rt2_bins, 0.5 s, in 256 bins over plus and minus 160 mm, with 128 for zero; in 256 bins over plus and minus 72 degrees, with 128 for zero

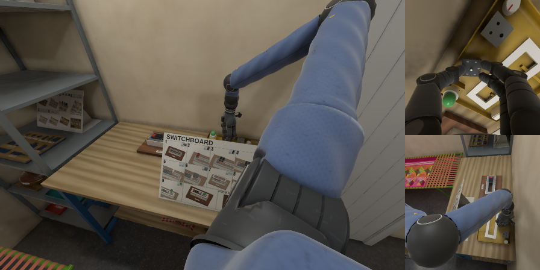R 398 -846 49, 1 0 -100, -78 62 -1, 30, tips 0 -27 177, 15 26 178, -15 26 178. Head -58 36. Camera 99 -84 649, 43 -68 -59, -84 -54 0

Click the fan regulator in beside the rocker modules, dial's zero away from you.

0 128 128 128 128 128 128 245 128 143 123 128 117 125 128 117 125 128 128
